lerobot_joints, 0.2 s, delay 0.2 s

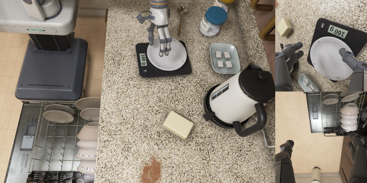R joints -18 111 244 0 -111 -72, 641 21 977, 0 0 -100, 0 100 0, 126, tips 0 -75 146, 12 74 147, -12 74 147. L joints 69 114 160 26 -96 -39, 362 688 1008, 50 9 -86, -79 -37 -49, 86, tips 0 52 146, 12 -51 146, -12 -51 147. Torso joints 474. Camera 837 566 1660, -40 7 -91, -1 100 7
{"right_j1.pos": -17.9, "right_j2.pos": 111.1, "right_j3.pos": 244.3, "right_j4.pos": -0.1, "right_j5.pos": -111.1, "right_j6.pos": -72.1, "right_grip.pos": 100, "right_thumb_x.pos": 0.0, "right_thumb_y.pos": -74.9, "right_thumb_z.pos": 145.6, "right_index_x.pos": 11.5, "right_index_y.pos": 73.6, "right_index_z.pos": 146.7, "right_middle_x.pos": -11.5, "right_middle_y.pos": 73.6, "right_middle_z.pos": 146.7, "left_j1.pos": 69.1, "left_j2.pos": 114.0, "left_j3.pos": 160.0, "left_j4.pos": 25.9, "left_j5.pos": -96.4, "left_j6.pos": -38.9, "left_grip.pos": 68, "left_thumb_x.pos": 0.0, "left_thumb_y.pos": 52.1, "left_thumb_z.pos": 145.7, "left_index_x.pos": 11.5, "left_index_y.pos": -50.5, "left_index_z.pos": 146.4, "left_middle_x.pos": -11.5, "left_middle_y.pos": -50.5, "left_middle_z.pos": 146.7, "t1.pos": 473.9}

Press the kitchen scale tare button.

{"right_j1.pos": -17.9, "right_j2.pos": 111.1, "right_j3.pos": 244.4, "right_j4.pos": 0.0, "right_j5.pos": -111.1, "right_j6.pos": -72.1, "right_grip.pos": 100, "right_thumb_x.pos": 0.0, "right_thumb_y.pos": -74.9, "right_thumb_z.pos": 145.6, "right_index_x.pos": 11.5, "right_index_y.pos": 73.6, "right_index_z.pos": 146.8, "right_middle_x.pos": -11.5, "right_middle_y.pos": 73.6, "right_middle_z.pos": 146.8, "left_j1.pos": 59.6, "left_j2.pos": 113.5, "left_j3.pos": 169.4, "left_j4.pos": 17.6, "left_j5.pos": -90.9, "left_j6.pos": -23.2, "left_grip.pos": 68, "left_thumb_x.pos": 0.0, "left_thumb_y.pos": 52.3, "left_thumb_z.pos": 145.7, "left_index_x.pos": 11.5, "left_index_y.pos": -50.9, "left_index_z.pos": 146.4, "left_middle_x.pos": -11.5, "left_middle_y.pos": -51.2, "left_middle_z.pos": 146.6, "t1.pos": 473.9}
